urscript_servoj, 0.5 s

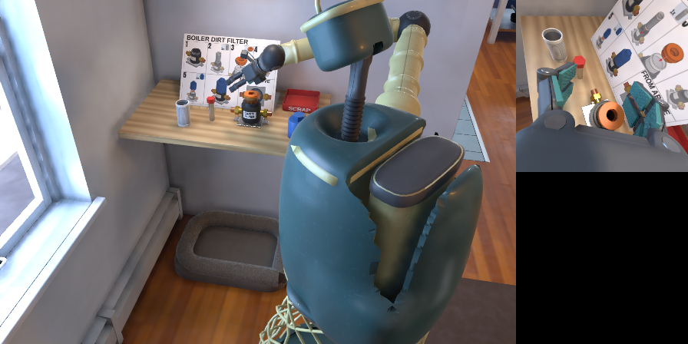R joints 131 62 49 123 56 52 72, 775 -309 186, 76 3 -65, 4 -100 0, 88. Torso joints 607. Base. Camera -448 789 987, 57 -56 -60, -70 -71 0
servoj([2.2925, 1.0838, 0.8501, 2.1469, 0.9794, 0.9098, 1.2522])
rq_move(54)
set_torso([0.607])
set_base([0.000, 0.000, 0.0000])

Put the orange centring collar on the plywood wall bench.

servoj([2.3922, 1.2622, 0.8057, 2.2475, 1.0344, 0.9384, 1.0915])
set_base([0.000, 0.000, 0.0001])
